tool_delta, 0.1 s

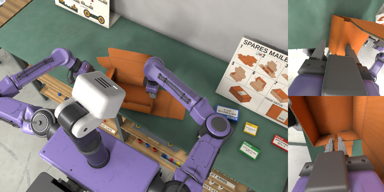R 15 1053 609, 0 100 1, 26 -1 97, 16. L -251 1048 678, 66 73 -17, 71 -68 -19, 64. Base. Camera 1131, -3 87 49, 100 3 0

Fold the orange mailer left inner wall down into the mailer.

R499501507501500500501 L501522516520500500494 B500500500
